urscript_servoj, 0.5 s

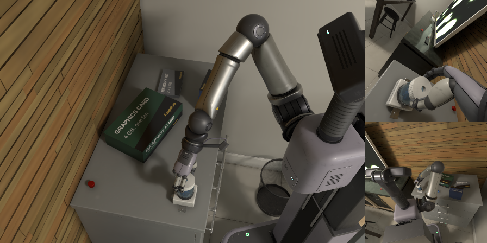R joints 159 28 16 129 144 9 167, 424 -70 107, 0 0 -100, 71 71 0, 57, tips 14 4 105, 20 74 105, 5 74 105, -8 36 47. Torso joints 827. Base. Camera 569 466 1048, -15 -63 -76, -97 23 1
servoj([2.7690, 0.4873, 0.2785, 2.2521, 2.5201, 0.1593, 2.9215])
rq_move(74)
set_thumb([0.014, 0.004, 0.105])
set_index([0.020, 0.074, 0.105])
set_middle([0.005, 0.074, 0.105])
set_ring([-0.008, 0.036, 0.047])
set_torso([0.827])
set_base([0.000, 0.000, 0.0000])

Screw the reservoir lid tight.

servoj([2.1856, 0.7771, 0.8786, 1.7793, 2.6201, 1.0956, 1.7119])
rq_move(44)
set_thumb([0.013, -0.001, 0.105])
set_index([0.020, 0.079, 0.105])
set_middle([0.005, 0.079, 0.105])
set_ring([-0.008, 0.034, 0.054])
set_base([0.000, 0.000, 0.0002])
